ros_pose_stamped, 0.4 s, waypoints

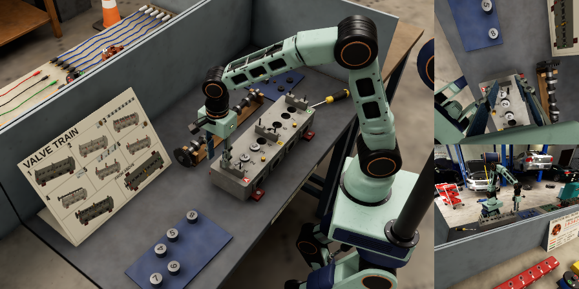R 467 69 163, -2 0 -100, 95 -30 -1, 46. Base. Camera 168 913 1140, 24 -66 -72, -94 -34 0
pose: {position: {x: 0.4674, y: 0.0690, z: 0.1632}, orientation: {x: -0.807, y: -0.591, z: 0.007, w: 0.004}}
gripper: {position: 0.0456}
base: {forward: 0.0000, left: 0.0000, turn_left: 0.000}

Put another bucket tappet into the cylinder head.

pose: {position: {x: 0.5237, y: 0.2208, z: 0.1451}, orientation: {x: -0.807, y: -0.591, z: 0.003, w: 0.003}}
base: {forward: 0.0000, left: -0.0001, turn_left: 0.000}
